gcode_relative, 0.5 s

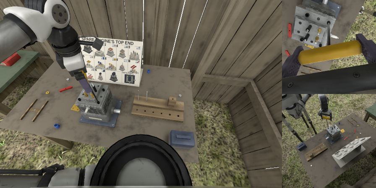R 558 207 355, 0 0 -100, -91 -41 0, 99. Base. Head 0 54. Camera 243 0 694, 59 0 -81, 0 -100 0

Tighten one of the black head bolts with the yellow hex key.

G91 G1 X0.0 Y-0.4 Z-5.1 A0.0 B0.0 C0.2 S89.2
